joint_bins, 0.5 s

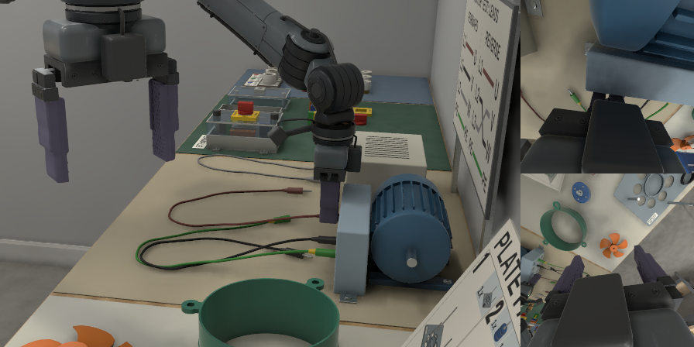R joints -12 -8 13 122 -17 -108 26, 341 -280 302, 0 0 -100, -42 -91 0, 94. L joints -7 7 -9 77 -16 -67 44, 344 225 56, 1 0 -100, 34 -94 0, 11. Torso joints 786. Base. Camera 754 -745 513, -46 82 -35, 87 49 1

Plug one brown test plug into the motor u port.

128 128 128 128 128 128 128 255 128 128 128 129 128 128 128 62 128 128 128 128
